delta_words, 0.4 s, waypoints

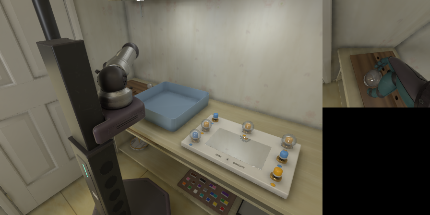R -427 554 1367, 0 100 0, 0 0 100, 67, tips 15 6 125, 23 88 126, 6 88 125, -10 40 66, -21 39 59. Base. Camera 606, -3 49 87, 100 5 0

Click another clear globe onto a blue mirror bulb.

R left 1 down 1 tipaway 0 close 7t500505500i500496500m501495500r500500500l500500500
